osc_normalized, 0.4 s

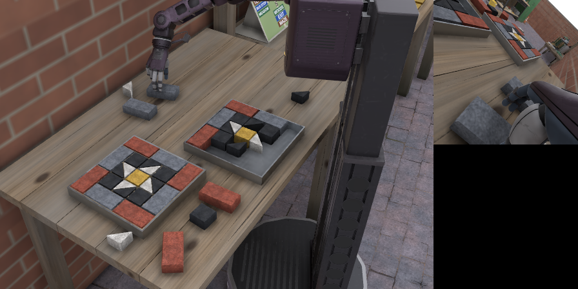R 526 -233 52, 0 0 -100, 12 99 0, 64, tips 12 1 105, 20 77 106, 5 78 105, -9 34 55, -18 33 50. Base. Camera 133 1152 1002, 11 -75 -65, -99 -15 0

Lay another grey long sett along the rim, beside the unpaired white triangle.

[-0.002, -0.005, -0.128, 0.002, 0.000, -0.013, -0.37, 0.000, 0.018, 0.000, 0.000, -0.029, 0.000, 0.000, -0.042, 0.000, 0.000, 0.000, 0.000, 0.000, 0.000, 0.000, 0.000, 0.000, 0.000]
